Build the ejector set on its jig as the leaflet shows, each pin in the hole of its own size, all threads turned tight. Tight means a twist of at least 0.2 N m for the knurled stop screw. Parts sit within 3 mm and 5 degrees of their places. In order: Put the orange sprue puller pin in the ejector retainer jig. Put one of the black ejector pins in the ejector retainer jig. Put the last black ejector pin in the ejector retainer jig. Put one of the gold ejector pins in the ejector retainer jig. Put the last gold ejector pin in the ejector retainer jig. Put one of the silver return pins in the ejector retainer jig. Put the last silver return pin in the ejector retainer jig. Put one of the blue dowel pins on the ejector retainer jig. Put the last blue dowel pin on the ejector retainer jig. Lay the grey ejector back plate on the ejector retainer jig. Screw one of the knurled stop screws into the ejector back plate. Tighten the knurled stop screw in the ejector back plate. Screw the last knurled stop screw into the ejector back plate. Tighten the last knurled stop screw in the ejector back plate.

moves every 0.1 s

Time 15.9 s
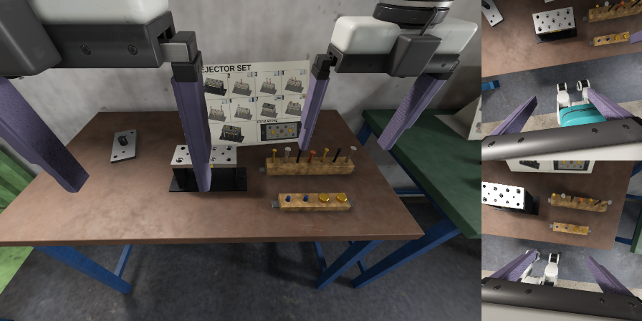C545 R545554313500600500600500500128e608498273 L474542283500600500600500501128e401489270

hold
B500500504
B500500513
B500500525
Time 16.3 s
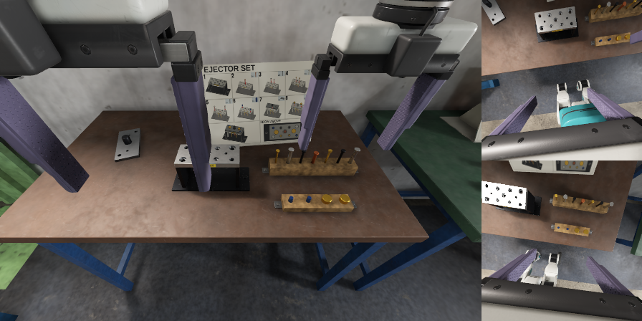C545 R545554313500600500600500500128e608498272 L474542283500600500600500501128e401489271

R499500500 B500500537
L499500500 B500500549
R499500500 B500500558
B500500565
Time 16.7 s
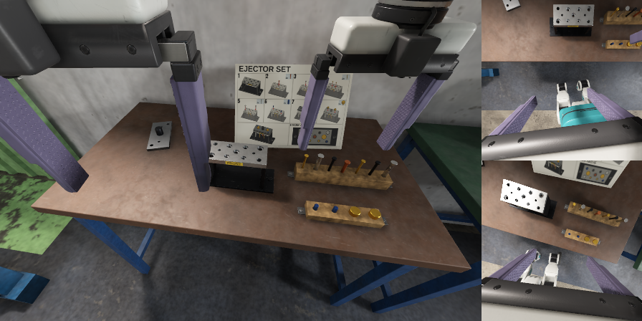C545 R545554313500600500600500500128e607498273 L474542283500600500600500501128e401489270

R499500500 B500500570
B500500574
L499500499 B500500575
B500500574
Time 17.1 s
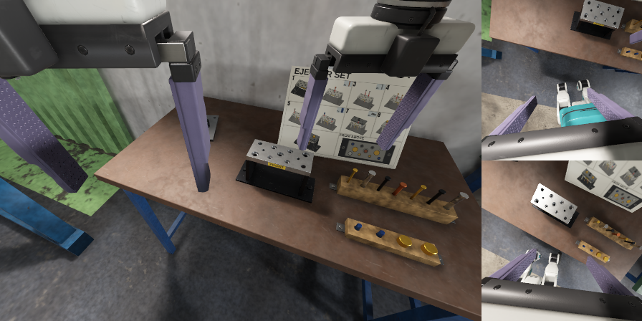C545 R544554313500600500600500500128e607498273 L474542283500600500600500501128e401490270

L500500500 B500500570
B500500565
B500500557
B500500548
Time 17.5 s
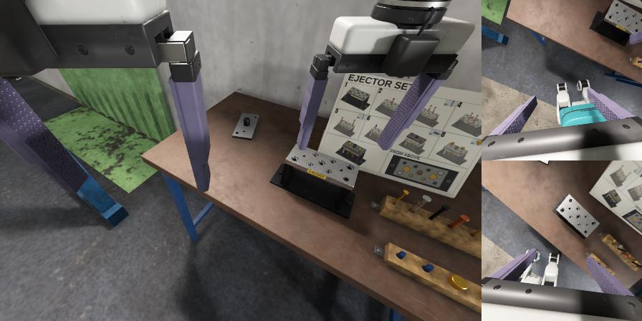C545 R544554313500600500600500500128e609498272 L474542283500600500600500501128e402490272

R501500500 B500500537
L501500500 B500500525
B500500513
R501500500 B505500503
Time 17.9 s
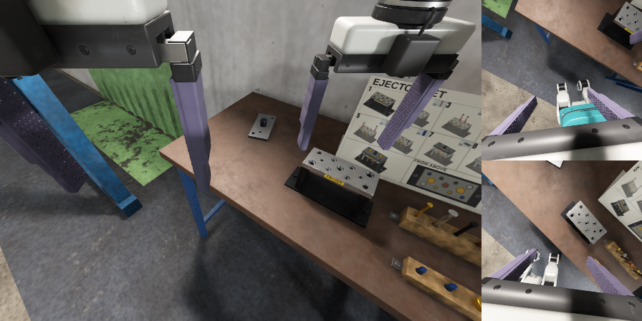C545 R545554313500600500600500500128e608498273 L474542283500600500600500501128e401490270

L501500500 B518500499
B534500500
B545500501
B547500500
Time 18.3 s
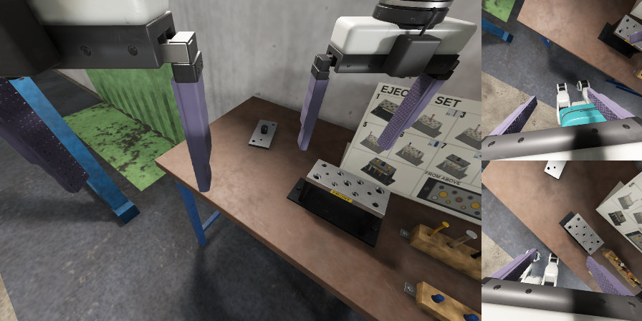C545 R545554313500600500600500500128e608498270 L474543283500600500600500501128e401489267

B540500500
B525500500
B509500499
B500500492
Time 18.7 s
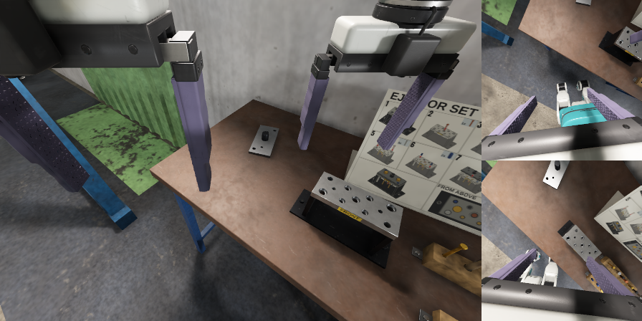C545 R545554313500600500600500500128e608498273 L474543283500600500600500501128e401489270

B500500481
R501500500 B504500469
B507500458
B509500448
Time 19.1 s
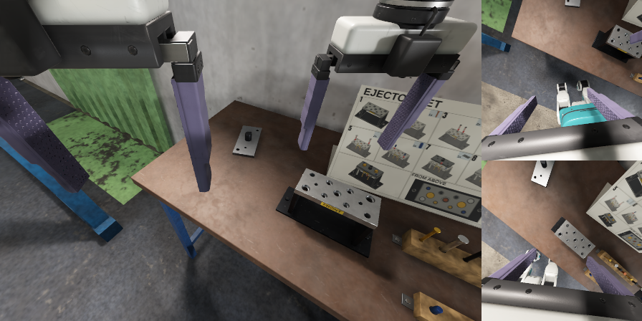C545 R545554313500600500600500500128e607498275 L474543283500600500600500501128e400489267

R501500499 L501500500 B510499439
B511499433
B512499428
R501500500 B512499426
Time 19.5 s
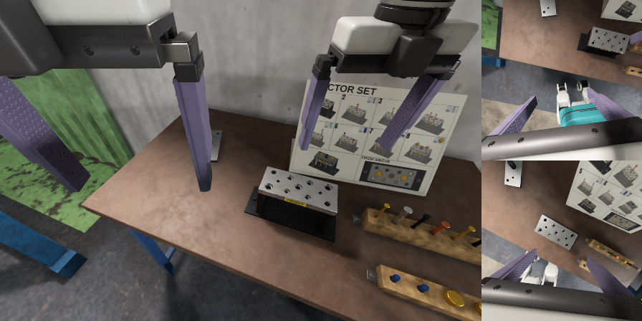C545 R545554313500600500600500500128e606499275 L474543283500600500600500501128e400489267

B512499425
B512500425
B512500428
B511499434
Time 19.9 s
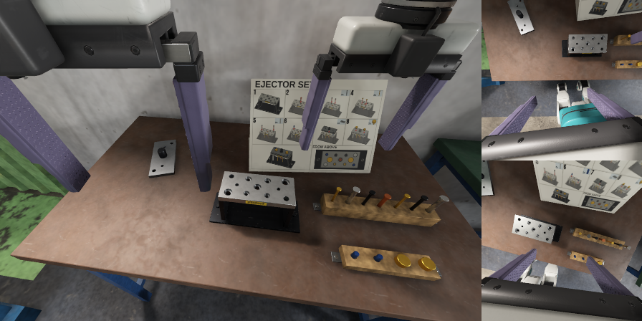C545 R545554312500600500600500500128e607499275 L474543283500600500600500501128e400489267

B509499441
B508500448
B506500458
R498500500 B505500469
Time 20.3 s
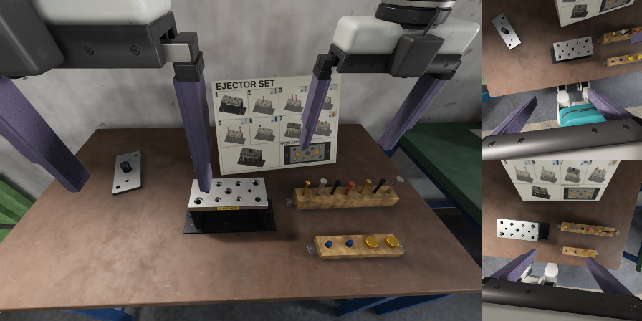C545 R545554312500600500600500500128e607499274 L474543283500600500600500501128e401489269

B503500481
hold
R499500500 L499500499
hold
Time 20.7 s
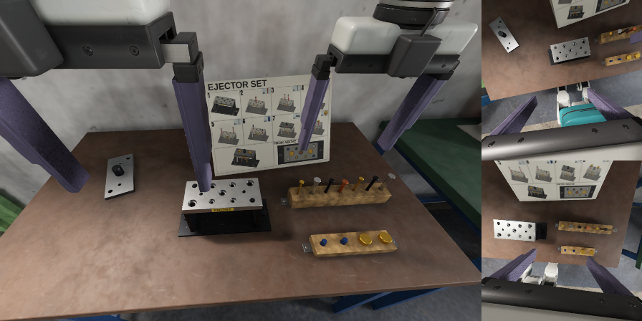C545 R545554313500600500600500501128e608499273 L474543283500600500600500501128e401490270

hold
hold
R507509505500500500460 L487505503
R514520510500499500460 L472511506
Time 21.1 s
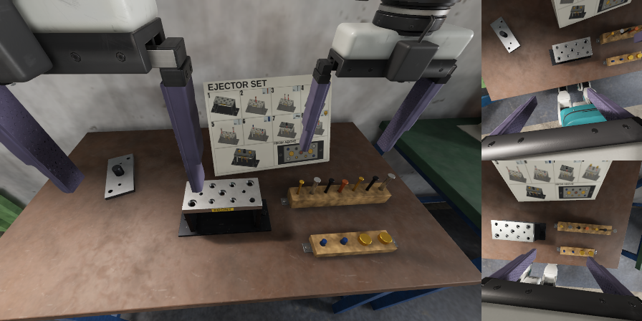C545 R547557314500600500600500501127e608500274 L470544283500600500600500501128e399491270

R519529515500498500460 L460515509
R523534519500498500460 L453517511e463526482
R526536520500499500460 L450518511e463528478
R527537519500499500460 L449519511e467530477
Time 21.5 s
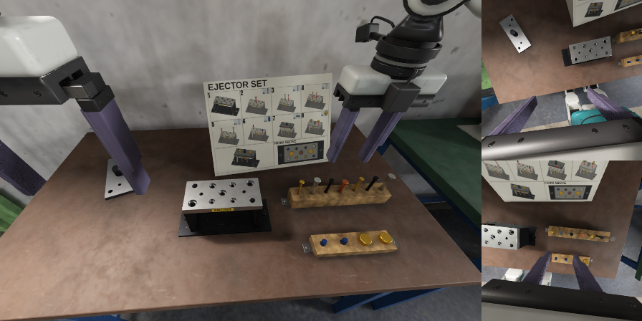C545 R557572322500600499600500503046e614508274 L449552288501600500600499501128e383503263

R527537519501498500473 L449519512e471530476
R526537520501498500500 L450519512e475530476
R524536519 L450518511e478528474
R522535517500499499500 L449518511
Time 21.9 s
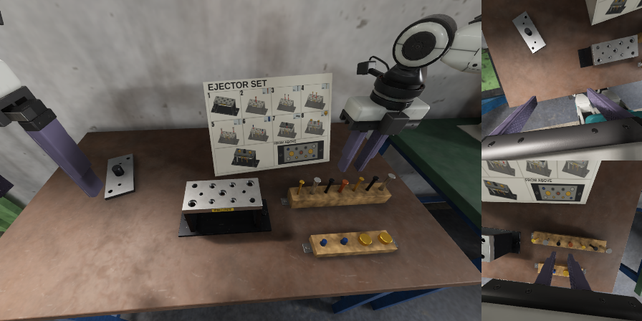C545 R568589330499600499600501506030e618516274 L427560293501600500600499501128e371516251

R518531513 L450518512
R513525510501499500500 L453517511
R508518506 L464513509
R503512502e500500500 L477508506
